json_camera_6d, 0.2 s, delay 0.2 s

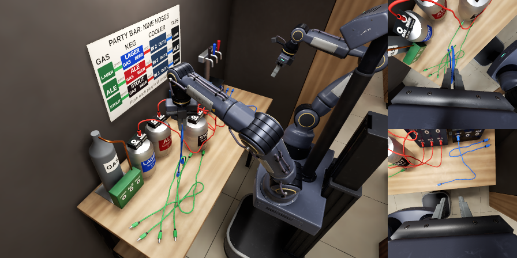R 422 -293 1196, -23 61 75, 51 -58 63, 31. L -45 -9 887, -1 73 68, 100 -5 7, 5. Base. Camera 1759, 1 -73 -68
{"right": {"position": [0.422, -0.293, 1.196], "rotation": [-0.826, -0.534, 0.181, 0.514, -0.580, 0.632], "gripper": 0.031}, "left": {"position": [-0.045, -0.009, 0.887], "rotation": [-0.083, -0.679, 0.730, 0.996, -0.046, 0.071], "gripper": 0.005}, "base": [0.000, 0.000, 0.000]}

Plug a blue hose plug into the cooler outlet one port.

{"right": {"position": [0.422, -0.293, 1.196], "rotation": [-0.825, -0.535, 0.181, 0.514, -0.580, 0.632], "gripper": 0.031}, "left": {"position": [-0.026, -0.036, 0.857], "rotation": [-0.083, -0.679, 0.730, 0.996, -0.047, 0.069], "gripper": 0.000}, "base": [0.000, 0.000, 0.000]}
